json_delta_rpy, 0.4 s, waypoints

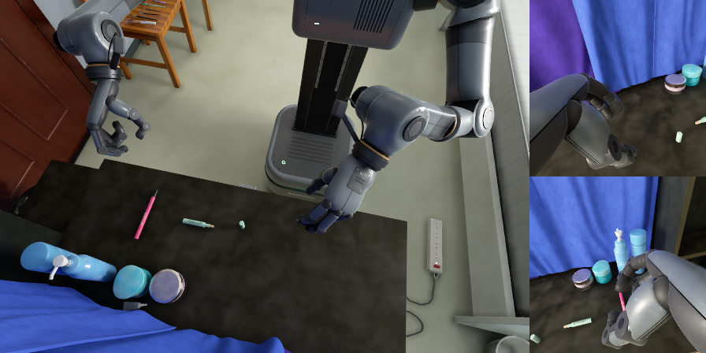R 552 -398 948, 28 62 -73, 89 -45 -4, 15, tips 18 24 108, 26 67 106, 6 44 74, -13 40 66. L 593 -17 928, 8 -46 -88, -99 3 -11, 52, tips 17 -13 123, 27 -81 125, 6 -82 124, -13 -40 67. Camera 801 -58 1462, -42 -10 -90, -22 98 0

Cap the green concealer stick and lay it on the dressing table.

{"right": {"position": {"x": 86.0, "y": 34.2, "z": -92.9}, "rotation": {"roll": -3.5, "pitch": 11.0, "yaw": 11.1}, "grip": 0.25, "thumb": {"thumb_x": -1.1, "thumb_y": -5.1, "thumb_z": 0.0}, "index": {"index_x": 0.0, "index_y": 6.5, "index_z": 2.9}, "middle": {"middle_x": 0.0, "middle_y": 0.1, "middle_z": 1.3}, "ring": {"ring_x": 0.1, "ring_y": 0.0, "ring_z": 0.2}}, "left": {"position": {"x": 21.2, "y": -133.7, "z": -70.2}, "rotation": {"roll": 23.2, "pitch": 3.6, "yaw": -13.2}, "grip": 0.58, "thumb": {"thumb_x": -0.1, "thumb_y": 2.2, "thumb_z": 0.0}, "index": {"index_x": 0.1, "index_y": -0.7, "index_z": 0.0}, "middle": {"middle_x": 0.0, "middle_y": -0.6, "middle_z": 0.1}, "ring": {"ring_x": 0.0, "ring_y": -0.2, "ring_z": 0.2}}}
